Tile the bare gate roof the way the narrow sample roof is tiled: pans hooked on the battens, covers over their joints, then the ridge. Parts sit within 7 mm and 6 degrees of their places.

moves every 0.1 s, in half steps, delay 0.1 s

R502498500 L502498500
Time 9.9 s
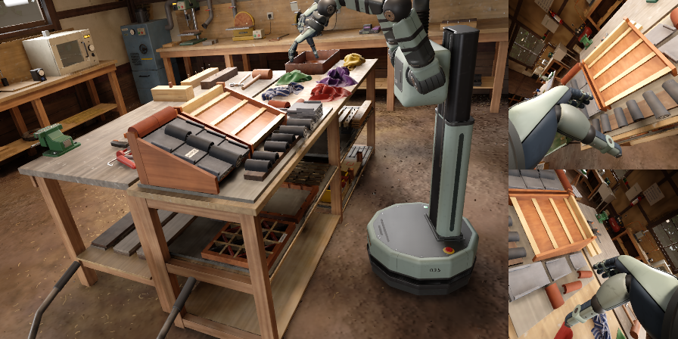C527 R560573745500600500401500511081t513490603i518589604m503590605r489590602e633542706 L538585643500600500599500490081t513510603i518411604m503411605r489410602e615545598

R502494500 L502494498
R502484498e498486500 L502484498e498486502
R504470498e498470498 L504470500e498470500
R504456498e498460502 L504456500e498460502
R504446498e500458510 L504446498e500458508
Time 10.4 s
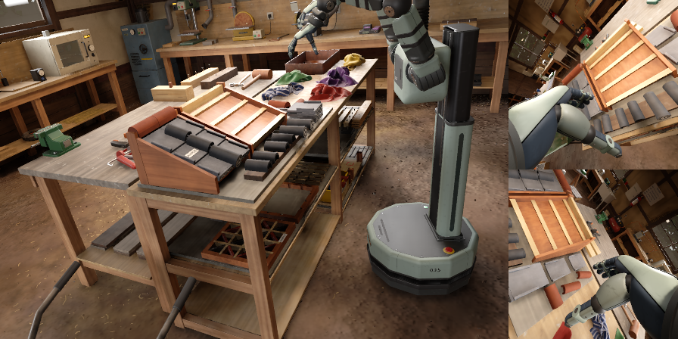C527 R560568745500600500401500511081t513490603i518589604m503590605r489590602e633539706 L538580643501600500599499490081t513510603i518411604m503411605r489410602e615542599

R502450500e500458508 L502450498e500458506
R502458500e498460502 L502458500e498460502
R502460500e496460500 L502460500e496460500
R502458498e496460502 L502458498e496460502
R502458498e498460502 L502458498e498460502
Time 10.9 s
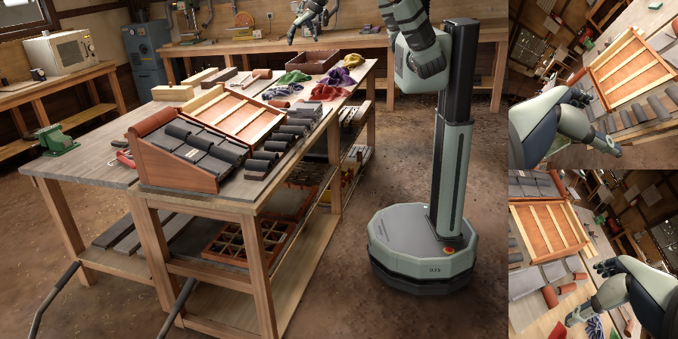C527 R560556745500600500401500511081t513490603i518589604m503590605r489590602e633528707 L538568643501600500599499490081t513510603i518411604m503411605r489410602e615530599

R504458498e498460502 L504458500e498460502
R504458500e498460502 L504458500e498460502
R502458500e496460502 L502458500e496460500
R502464498e494460496 L502464498e494460498
R502476498e494466492 L502476498e494466494
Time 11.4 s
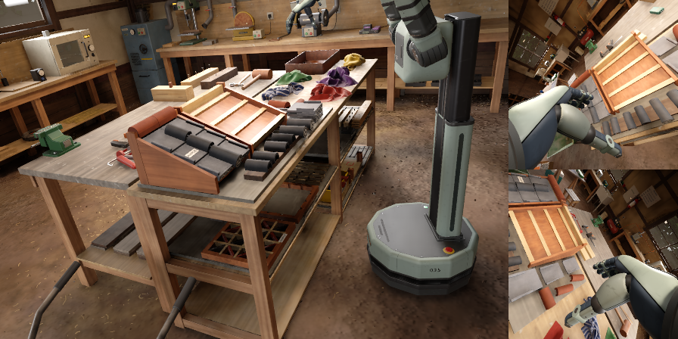C527 R560545745500600500401500511081t513490603i518589604m503590605r489590602e633516707 L538556643500600500599500490081t513510603i518411604m503411605r489410602e615519599

R502490498
hold
hold
hold
hold
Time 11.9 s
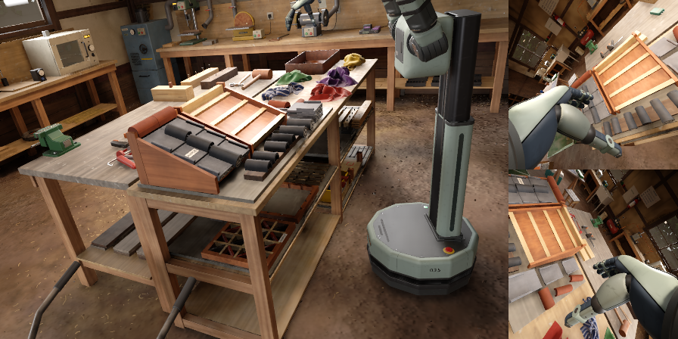C527 R560543745500600500401500511081t513490603i518589604m503590605r489590602e633512706 L538555643501600500599499490081t513510603i518411604m503411605r489410602e615515598

B500500501
B502502507
B504505517
B507508529
B509510541
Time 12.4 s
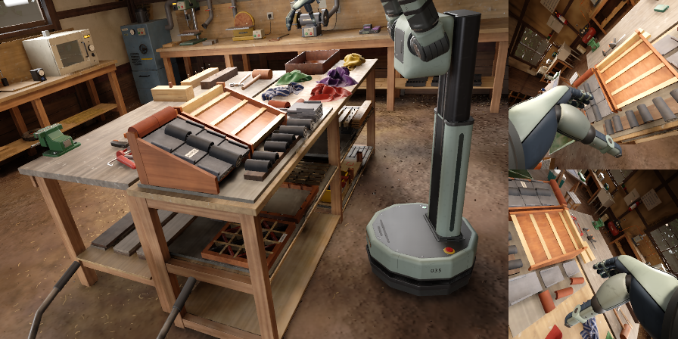C527 R556543741500600500400500508081t513490603i518589604m503590605r489590602e631512704 L538554638500600500600500493081t513510603i518411604m503411605r489410602e615515596

B511513551
B513516560
B514518567
B515519572
B516520576
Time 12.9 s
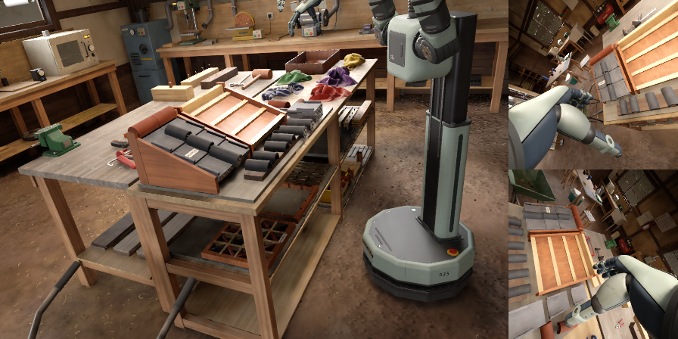C527 R534543706500600500401500487081t513490603i518589604m503590605r489590602e616512689 L538555602501600500599499514081t513510603i518411604m503411605r489410602e622515579

B517521579
B517521579
B516521577
B515520574
B514519569
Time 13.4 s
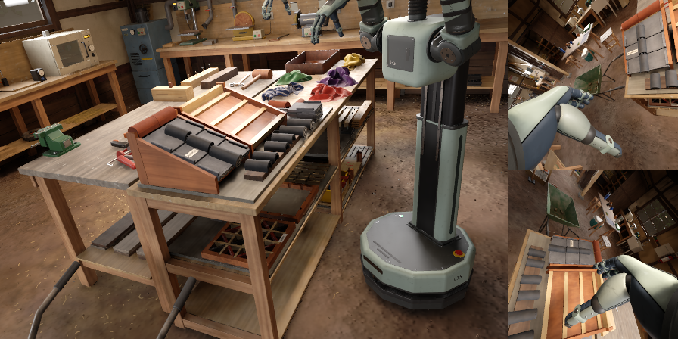C527 R516543654500600500409500459081t513490603i518589604m503590605r489590602e601512661 L550555555501600501591499542081t513510603i518411604m503411605r489410602e638515558

B513516561
B512514553
B510511544
B507508534
B505505522
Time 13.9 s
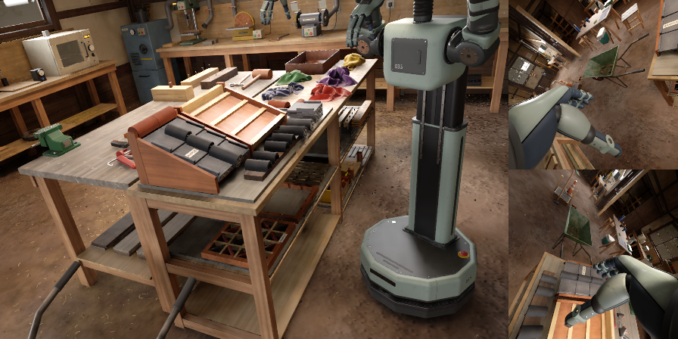C527 R515543615500600501419500441081t513490603i518589604m503590605r489590602e595512638 L568555525500600501580499560081t513510603i518411604m503411605r489410602e653515545

B502503510
hold
hold
hold
hold
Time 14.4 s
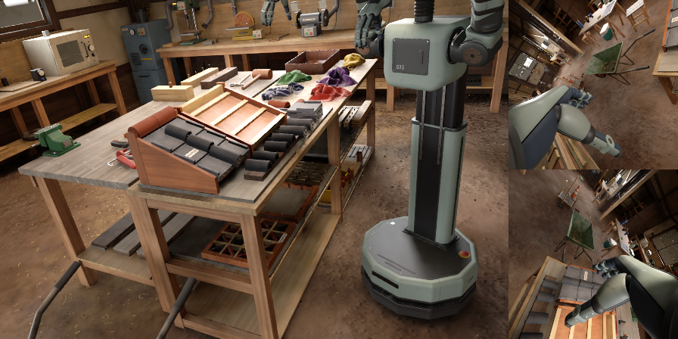C527 R515542611500600500421500439081t513490603i518589604m503590605r489590602e595512633 L571554523500600500579500562081t513510603i518411604m503411605r489410602e657515543

hold
hold
hold
hold
hold
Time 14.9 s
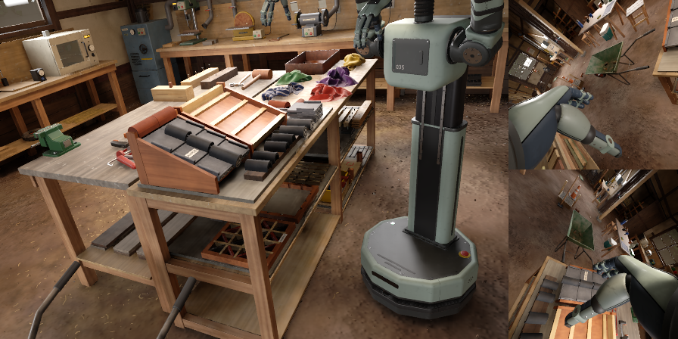C527 R515543610500600500421500439081t513490603i518589604m503590605r489590602e594512633 L570555522500600501579499562081t513510603i518411604m503411605r489410602e656515543

R500502506498504496500t500501500i500499500m500499500r500499500
R496510510496512492500t500504501i500496501m500496500r500496500e492498510
R487528524494522484500t500507501i500493501m500492500r500492500e490498514
R483544540493532478500t500510501i500491501m500490500r500490500e480500513
R480562559495540474500t500511500i500489500m500489500r500489500
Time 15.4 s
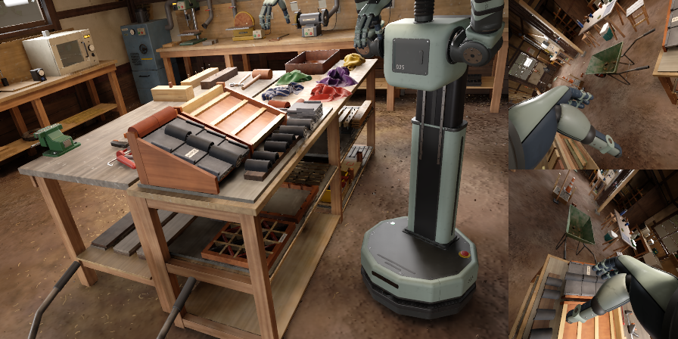C527 R513547614508600497414505449076t513495604i518583605m503584605r490584602e593511635 L570555522500600501579499562081t513510603i518411604m503411605r489410602e656515543

R482576574497546470500t500511500i500489500m500489500r500489500
R488580580499546472500t500511500i500489500m500489500r500489500e464512495
R492578582501546474500t500511500i500489500m500488500r500489500e464514491
R498576582503546476500t500512500i500489500m500488500r500489500
R504576586507546478500t500511500i500490500m500489500r500489500
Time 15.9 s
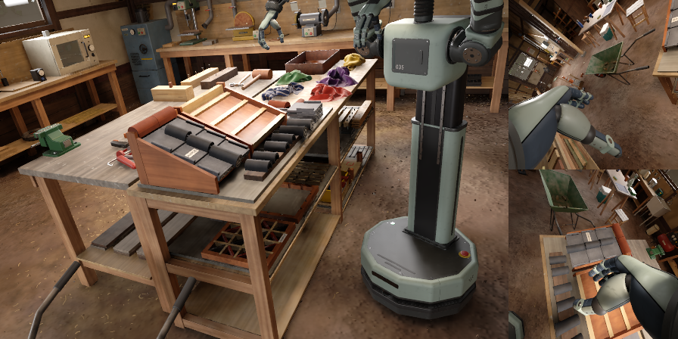C527 R509567633530594486405528487043t513511605i518566606m503567605r490567602e585514636 L570555522500600500579499562081t513510603i518411604m503411605r489410602e656515543

R510576586509544480500t500504500i500497500m500499500r500495500
R514574586511542480500t501517496i500490498m500495499r500496500
R516572586513542482500t500499500i500498500m500498500
R518570587512542486500t500499500m500499500
R522568587514542488500t501510497i500493498m500496499
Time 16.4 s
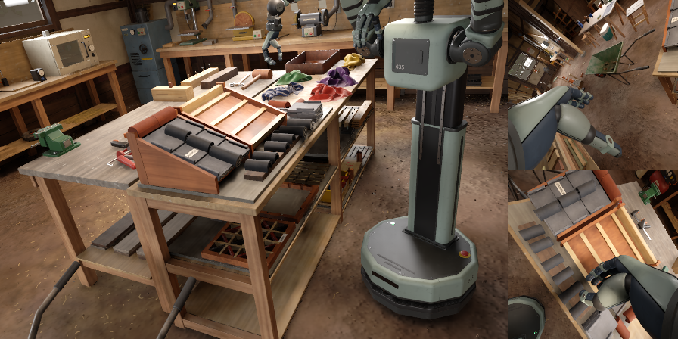C527 R512587656540590480415544528021t513524604i518556605m503558605r490558602e577518634 L570555522500600500579499562081t513510603i518411604m503411605r489410602e656515543

R528566587516542490500t500499500i500501500m500499500
R530564587516542492500t500498501
R532564587516544494500
R536564587516544494500
R538562587516544496500
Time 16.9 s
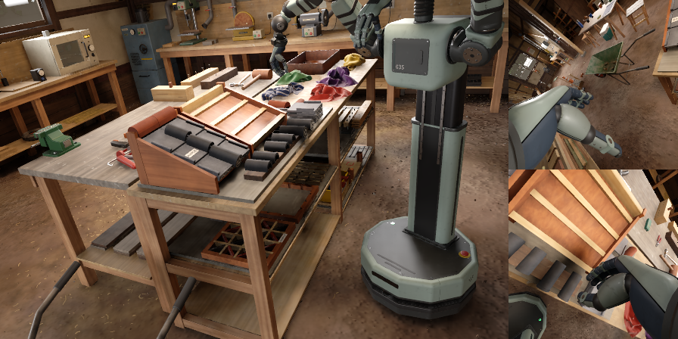C527 R519605680538590476437544564023t513521604i518557605m503557605r490558602e567525632 L570555522500600501579499562081t513510603i518411604m503411605r489410602e656515543

R540560587516544500500
R544558587518546503500
R546558585516548504500
R548558585516548506500
R550558585514548510500e457538543
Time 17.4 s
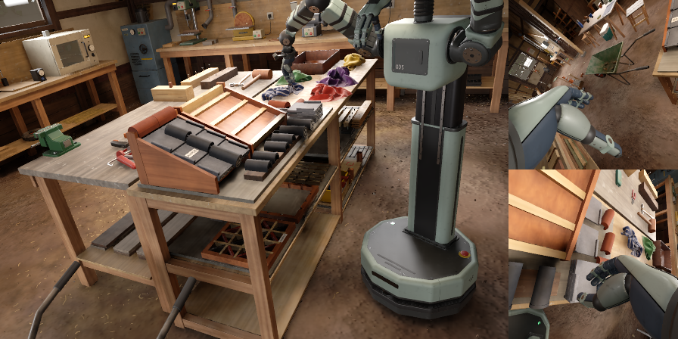C527 R529622703526593475470532590024t513521605i518558605m503557605r490558602e555533638 L570555522500600501579499562081t513510603i518411604m503411605r489410602e656515543

R552556586514550512500
R554554584512552514500
R556554582509552518500
R558554580507554520500
R556552574505552522500
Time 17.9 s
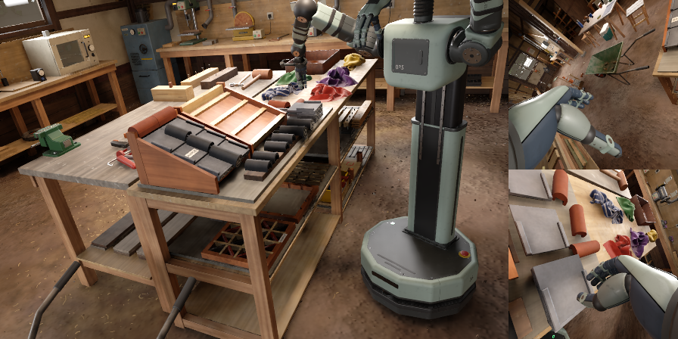C527 R542638726502598478513521597024t513521605i518558605m503557605r490558602e545541654 L570555523500600501579499562081t513510603i518411604m503411605r489410602e656515543

R548546561503548522500
R541538547501540520500
R525526529500528516500
R514516512500518510500
R506506502500508506500
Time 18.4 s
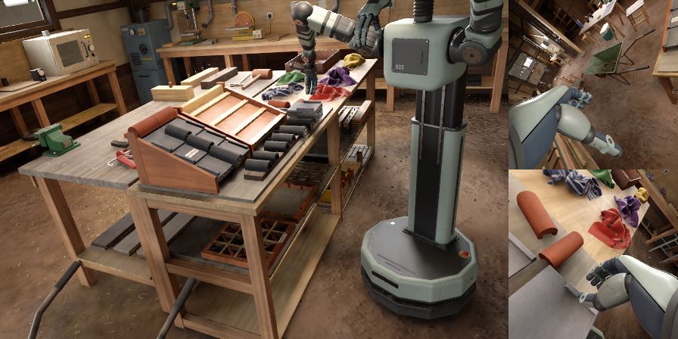C527 R551648740478596483542525587024t513521605i518558605m503557605r490558602e545547675 L570555523500600500579500562081t513510603i518411604m503411605r489410602e656515543

hold
hold
hold
hold
hold
R504498500
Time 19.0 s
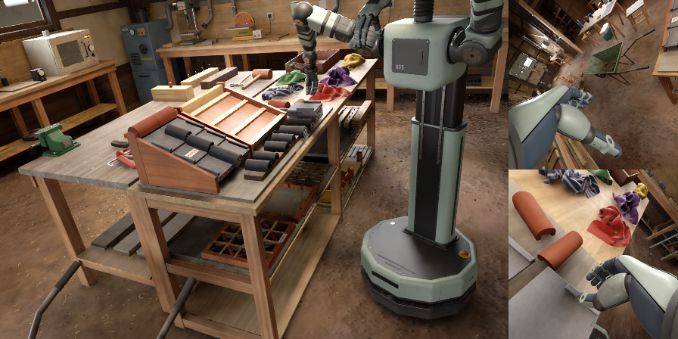C527 R551649740476596483544526586024t513521605i518558605m503557605r490558602e545547676 L570555523500600500579499562081t513510603i518411604m503411605r489410602e656515543

R504496500
hold
R504498500
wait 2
R498508496
R496518492500498500500
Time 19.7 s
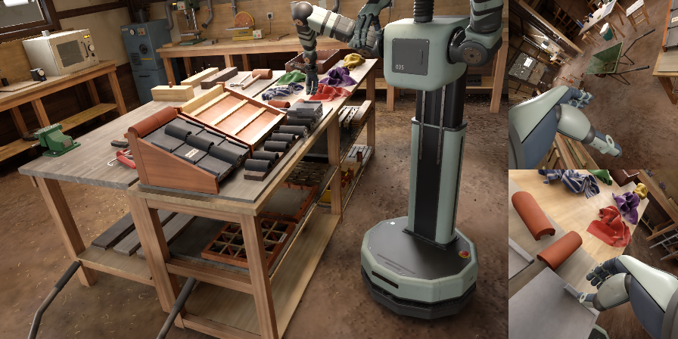C527 R551648740476596483544526586024t513521605i518558605m503557605r490558602e545547676 L570555523500600500579499562081t513510603i518411604m503411605r489410602e656515543

R496530492
R498538494
R502536496500498500500
R504530498
R502520500
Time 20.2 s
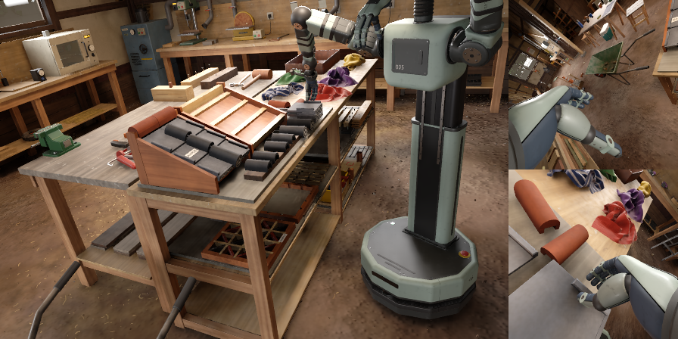C527 R550657738476596483542526587024t513521605i518558605m503557605r490558602e543551679 L570555523500600500579499562081t513510603i518411604m503411605r489410602e656515543

R502512500
hold
R504502498
Rt499501500
Rt499505500i500497500m500497500r500496500
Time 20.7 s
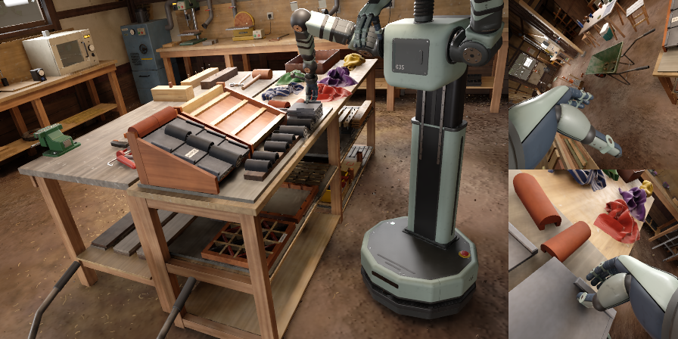C527 R550660738476596483542526587025t513520605i518558605m503557605r490558602e543553680 L570555522500600501579499562081t513510603i518411604m503411605r489410602e656515543

Rt499506500i500495500m500495500r500495500
Rr500495500
Rt499508499i500495500m500495500r500495500
Rt499508499i500495500m500495500r500495500
Rt499509499i500495500m500495500r500494500
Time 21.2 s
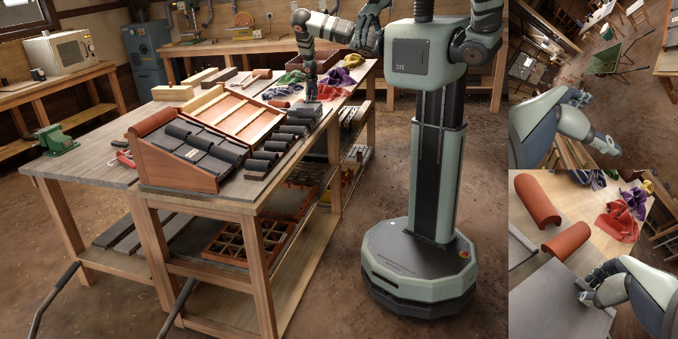C527 R550659738476596483542526587017t513522605i518552605m503552605r490552602e543553680 L570555522500600501579499562081t513510603i518411604m503411605r489410602e656515543

Ri500495500m500495500r500494500
Rt500510499i500495500m500495500r500494500
Rt500511499i500495500m500499500r500495500
Rt500507499m500499500r500498499
Rt501522492i499492496m500495497r501496498
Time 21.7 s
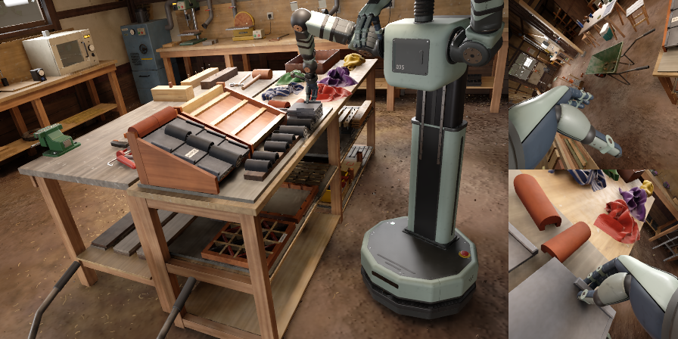C527 R550659738476596483542526587010t513523606i518546606m503547606r489545603e543553680 L570555522500600500579499562081t513510603i518411604m503411605r489410602e656515543

Rt504537482i499484491m501491495r501494497
Rt506546473i498479487m501488493r501493497
Rt506543474
Rm500488494
hold
Rt505543475
Ri498479489
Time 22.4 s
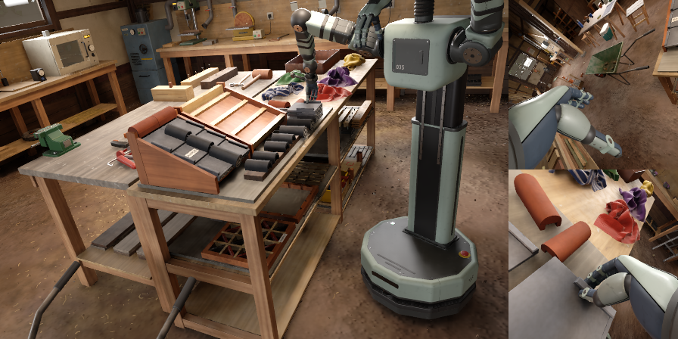C527 R550659738476596483542526587006t513526605i518544605m505546605r489545603e543553680 L570555522500600501579499562081t513510603i518411604m503411605r489410602e656515543

hold
R502498500
R502488500500502500500
R500474496
R498462490500500504500
R487454474500500508500r501492496
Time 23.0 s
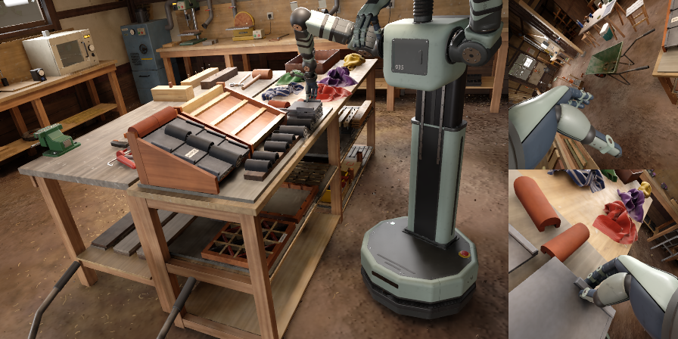C527 R550657738477596483542525587007t513526605i517545605m505546605r489546603e543552678 L570555523500600500579499562081t513510603i518411604m503411605r489410602e656515543

R471452453500500510500e504464446
R458454437498500510500
R448460426498498508500t504542475i498477487
R440466420500498508500
R438472420500500508500
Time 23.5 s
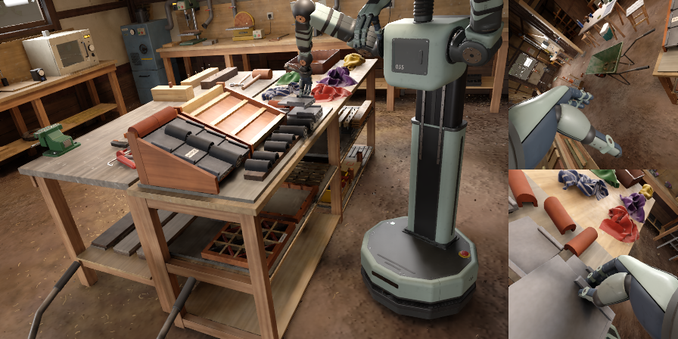C527 R539646723470594483540528587006t514527605i518545605m505546605r489544602e545542663 L570555522500600500579499562081t513510603i518411604m503411605r489410602e656515543

R436478418500500508500
R434482418502500508500
R432484422502500506500
R430486422500500506500e512506436
R428490422500500506500e510512440
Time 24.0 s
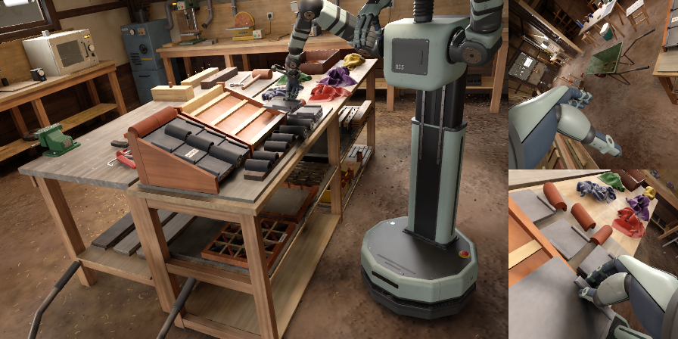C527 R520642701464592485538528588006t514527605i518545605m505546605r489544602e549538643 L570555522500600500579499562081t513510603i518411604m503411605r489410602e656515543

R428494422502500504500e509514448
R428494424504500504500e507516458
R426496426504502502500e503520464
R426498426504502502500e497528472
R424500426506502502500e493532476
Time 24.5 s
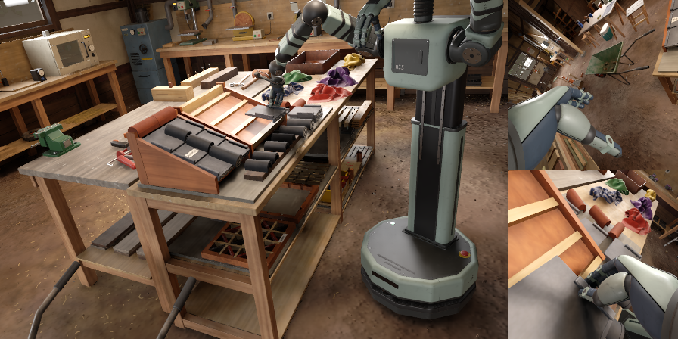C527 R499641680462592489538526589006t514527605i518545605m505546605r489544602e551543629 L570555522500600500579499562081t513510603i518411604m503411605r489410602e656515543

R428502430506502502500
R432504438506502500500
R445504450
R465500467502500500500
R484498484502500502500
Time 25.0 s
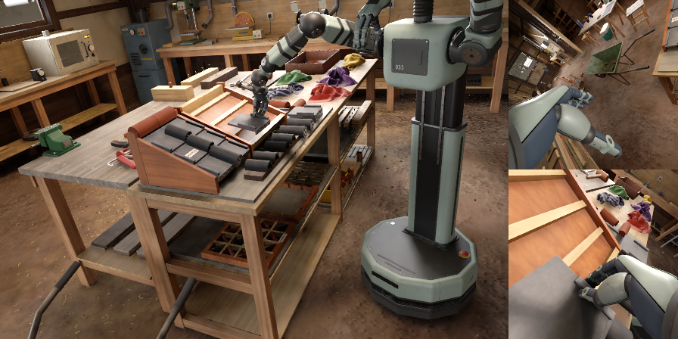C527 R481643664463593495540521589006t514527605i518545605m505546605r489544602e548552625 L570555522500600500579499562081t513510603i518411604m503411605r489410602e657515543

R496496494
hold
hold
hold
R500502502500496502500
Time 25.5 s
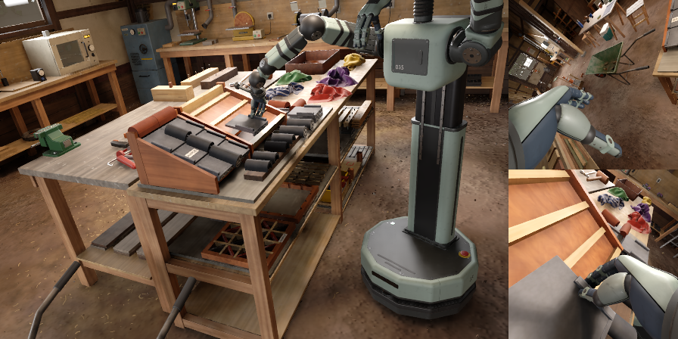C527 R480644663462593497540520590006t514527605i518545605m505546605r489544602e547554624 L570555523500600500579499562081t513510603i518411604m503411605r489410602e657515543

R496508502502492504500
R494518504502492504500t503542475m499487493
R492526502502496504500
R494524498
R494514492498500502500i498479488m496485491
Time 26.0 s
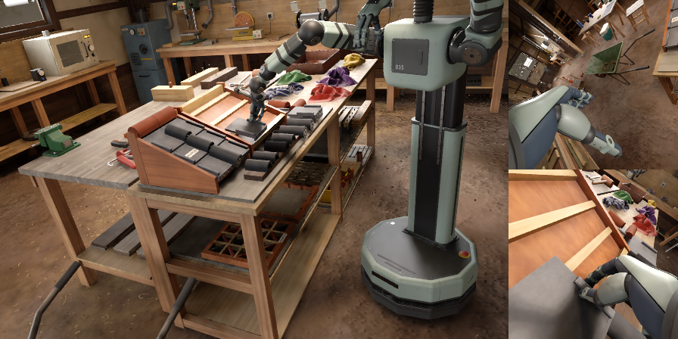C527 R477649663461592497535518592006t514526605i518545605m508546605r489545602e546559624 L570555523500600500579499562081t513510603i518411604m503411605r489410602e657515543

R494506488496498504500
R498504486494498504500
R502504492492498504500i498478487m499487492
R506504498492496504500
R508504498494496504500m500488494r502493497
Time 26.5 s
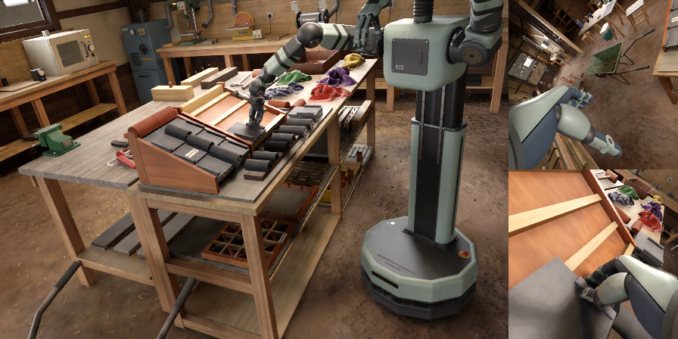C527 R476652661459591493534522592006t513526605i518545605m502546605r489544602e545561625 L570555523500600500579499562081t513510603i518411604m503411605r489410602e657515543

R510502496m503491496
R510502496502498506500
R508502496504498512500
R506504498506500514500m502489494
R506504500504500512500
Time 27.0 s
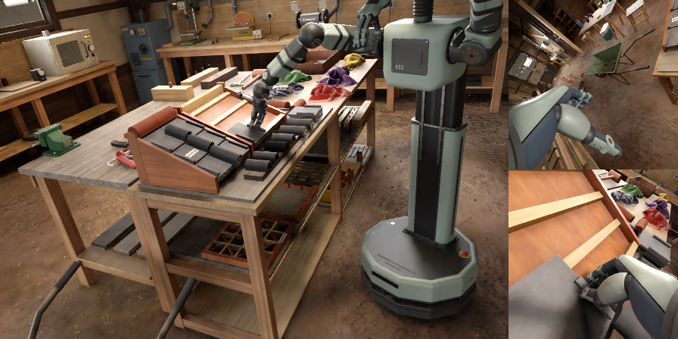C527 R477654660454588493530523593006t514527605i518546605m503546605r490544602e546561623 L570555522500600500579499562081t513510603i518411604m503411605r489410602e657515543

R506500500502500508500
hold
hold
hold
R504500500500500500500t501533484i498483491m501492496r500496498
Rt500512497i499494498m500497499r500498499
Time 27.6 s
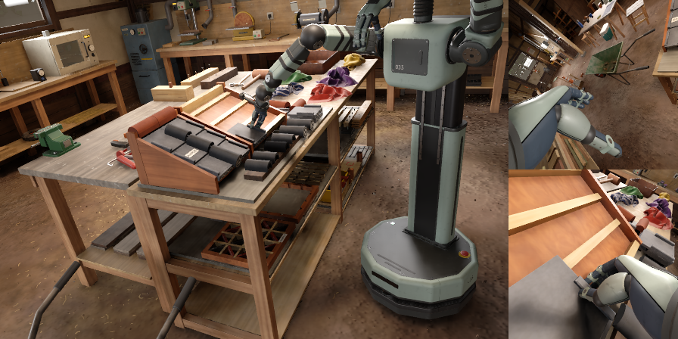C527 R477655660450587495529522593006t514527605i518545605m503545605r490544602e547562620 L570555523500600500579499562081t513510603i518411604m503411605r489410602e657515543

Rt500499500i500501500m500501500r500501500
hold
Ri500501500m500501500r500501500
Rt499500500i500501500m500501500r500501500
Rt499498499i500503500m500504500r500503500
Rt499496499i500507500m500508500r500508500
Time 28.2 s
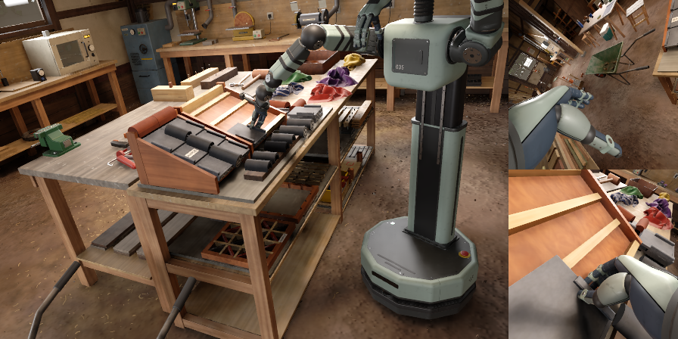C527 R477655660450587495529522593011t515524606i518548605m502547605r490546602e546562620 L570555522500600500579499562081t513510603i518411604m503411605r489410602e657515543

R502498500t498494499i500510500m500510500r500511500
Rt498496499i500508500m501507500
Rt499499500m501504500r500506500
Rt500502500
Rt500502500
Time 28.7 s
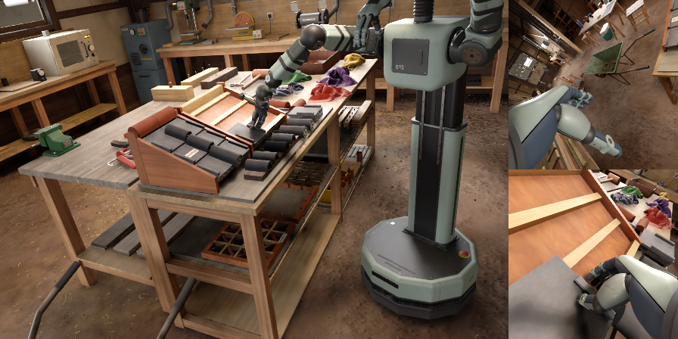C527 R477655660450587495529522593026t513519604i518558605m503557605r490557602e546562620 L570555522500600500579499562081t513510603i518411604m503411605r489410602e657515543

hold
hold
R502486500
R502474500
R506468504
R514472512500502498500e506484498
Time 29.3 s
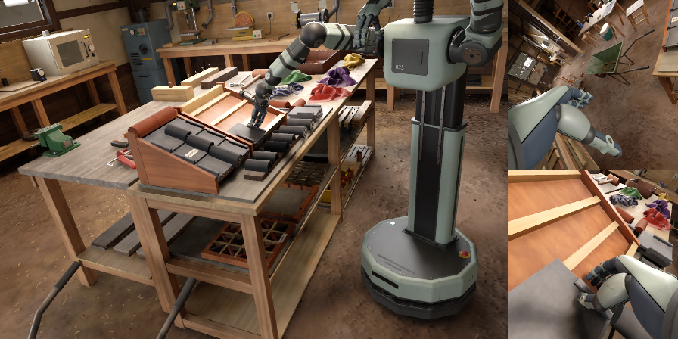C527 R477652660450587495529522593025t513521604i518558605m503558605r490558602e547560620 L570555522500600500579499562081t513510603i518411604m503411605r489410602e657515543

R527478527498504496500e506480502
R543484543496504494500e504476510
R558488562494504494500
R572492576494504492500
R578496582494504492500
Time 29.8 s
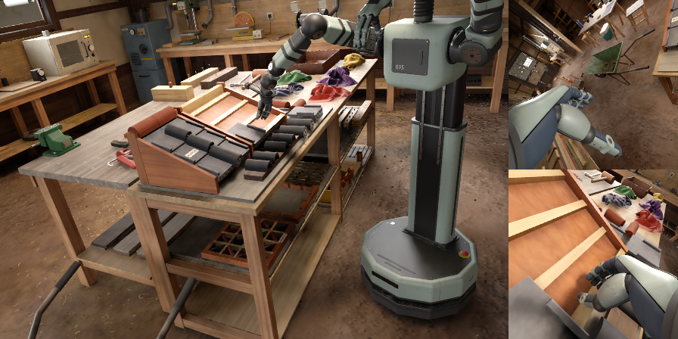C527 R487647671454589494533524591025t513521604i518558605m503558605r490558602e549553622 L570555522500600501579499562081t513510603i518411604m503411605r489410602e657515543

R578498580494504492500
R580498582494504492500e491484536
R578500582496504492500
R578502582496502492500
R578502580496502492500
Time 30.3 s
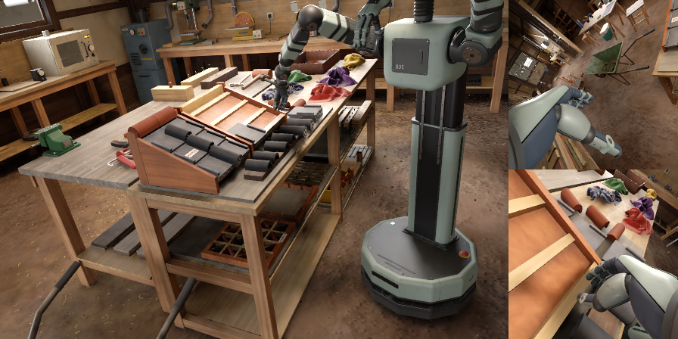C527 R508648694461592491538525589025t513521604i518558605m503558605r490558602e547547633 L570555522500600500579499562081t513510603i518411604m503411605r489410602e656515543

R578502580496502492500
R576504582496502492500
R576506582494500492500e486508568
R578506582496500492500
R576508582496500492500
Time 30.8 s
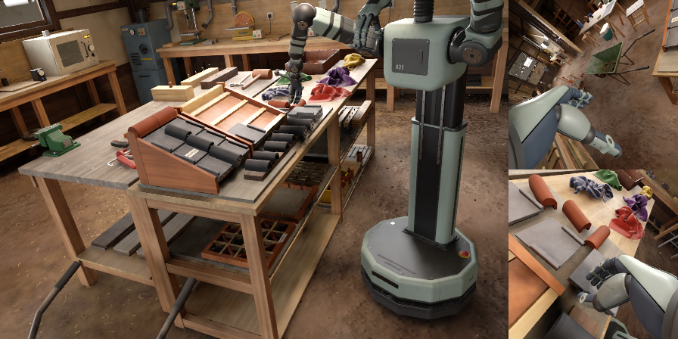C527 R528649716468594487541526588025t513521604i518558605m503558605r490558602e543546650 L570555523500600501579499562081t513510603i518411604m503411605r489410602e656515543

R576508580496500492500
R572508578496498494500
R562510570496498494500
R547508549498498494500
R529504529
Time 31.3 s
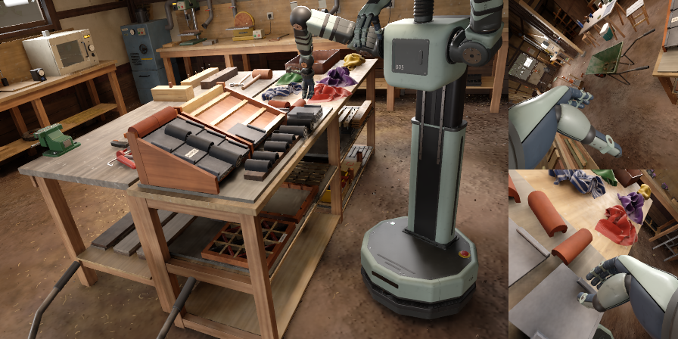C527 R547652736475595484542526587025t513521604i518558605m503558605r490558602e542550671 L570555523500600500579500562081t513510603i518411604m503411605r489410602e656515543

R514500512500500498500
hold
hold
hold
R506510500
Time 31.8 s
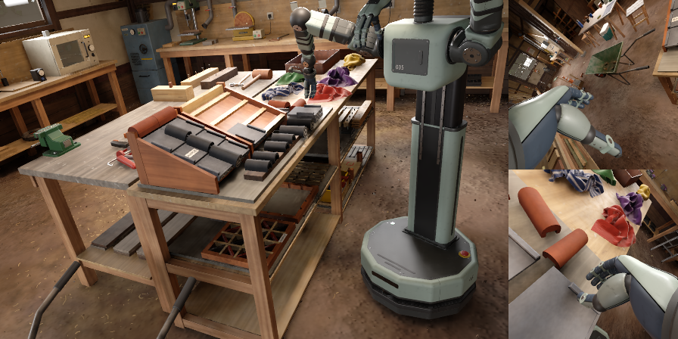C527 R549653739477596483542525587025t513521604i518558605m503558605r490558602e542552675 L570555522500600501579499562081t513510603i518411604m503411605r489410602e656515543

R508522498
R508534496
R506540496
R504540498
R504534498
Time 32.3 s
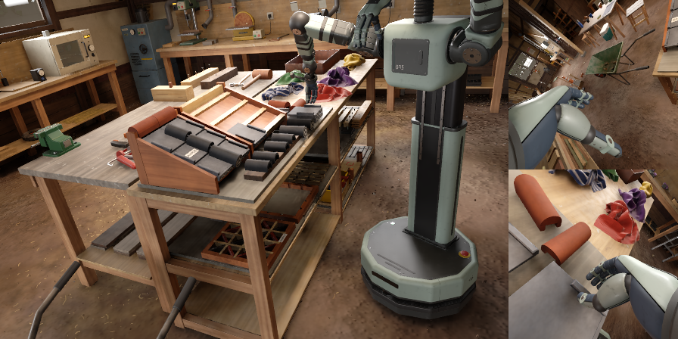C527 R550661738477596483542525587025t513521604i518558605m503558605r490558602e541556678 L570555523500600500579499562081t513510603i518411604m503411605r489410602e656515543

R502522500
R502512500
R504506500
hold
hold
